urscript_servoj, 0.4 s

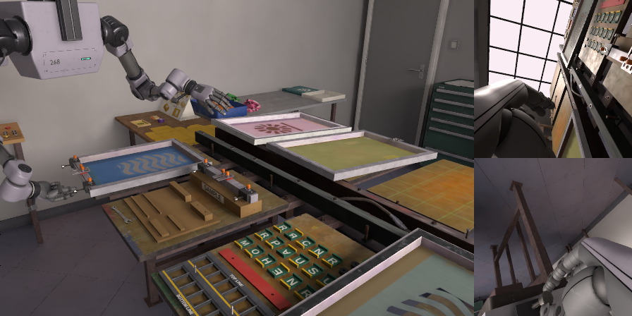R joints -41 8 103 73 -82 115, 85 -87 16, 38 92 0, -66 27 -70, 3, tips 13 33 124, 21 58 125, 5 45 63, -12 43 56, -28 39 52. L joints -24 35 132 -11 -51 4, 427 413 282, 42 53 -74, -90 36 -26, 96, tips 15 12 123, 26 -105 124, 5 -106 125, -16 -106 122, -40 -102 103. Torso joints 707. Base. Camera 1378 -776 668, -54 76 -36, 81 58 0
servoj([-0.7226, 0.1361, 1.8041, 1.2702, -1.4236, 2.0068]) # right
rq_move(246) # right
set_thumb([0.013, 0.033, 0.124]) # right
set_index([0.021, 0.058, 0.125]) # right
set_middle([0.005, 0.045, 0.063]) # right
set_ring([-0.012, 0.043, 0.056]) # right
set_little([-0.028, 0.039, 0.052]) # right
servoj([-0.4166, 0.6094, 2.3064, -0.1851, -0.8978, 0.0644]) # left
rq_move(0) # left
set_thumb([0.015, 0.012, 0.123]) # left
set_index([0.026, -0.105, 0.124]) # left
set_middle([0.005, -0.106, 0.125]) # left
set_ring([-0.016, -0.106, 0.122]) # left
set_little([-0.040, -0.102, 0.103]) # left
set_torso([0.707])
set_base([0.000, 0.000, 0.0000])

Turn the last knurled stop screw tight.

servoj([-0.4427, 0.1756, 1.3539, 1.6446, -1.8628, 2.5845]) # right
rq_move(255) # right
set_thumb([0.018, 0.048, 0.119]) # right
set_index([0.021, 0.048, 0.120]) # right
set_little([-0.028, 0.040, 0.051]) # right
servoj([-0.4215, 0.6172, 2.3073, -0.1864, -0.8966, 0.0736]) # left
